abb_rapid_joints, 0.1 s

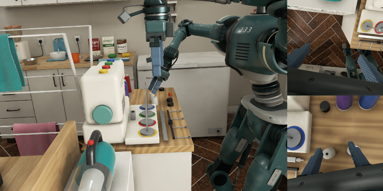R joints 103 68 -122 129 -127 57 68, 436 -261 75, 49 5 -87, 11 -99 0, 59. L joints 133 43 -121 77 -61 97 -167, 501 306 329, 0 0 -100, -25 -97 0, 110. Torso joints 439. Base. Camera 618 960 480, -10 -94 -33, -99 13 -5
T_ROB_R: MoveAbsJ [103.0,68.1,-121.9,129.1,-127.4,57.4,67.5], vmax, fine, tool0;
T_ROB_R: g_MoveTo 58.6;
T_ROB_L: MoveAbsJ [133.0,43.1,-121.2,77.5,-60.9,97.4,-167.0], vmax, fine, tool0;
T_ROB_L: g_MoveTo 110.0;
Set_torso [439.1];
Set_base [0.0,0.0,0.0];

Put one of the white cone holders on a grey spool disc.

T_ROB_R: MoveAbsJ [104.9,78.8,-123.2,127.9,-123.1,54.0,52.6], vmax, fine, tool0;
T_ROB_R: g_MoveTo 53.6;
T_ROB_L: MoveAbsJ [132.9,43.1,-121.2,77.6,-61.0,97.3,-166.9], vmax, fine, tool0;
Set_base [-0.1,-0.1,0.0];
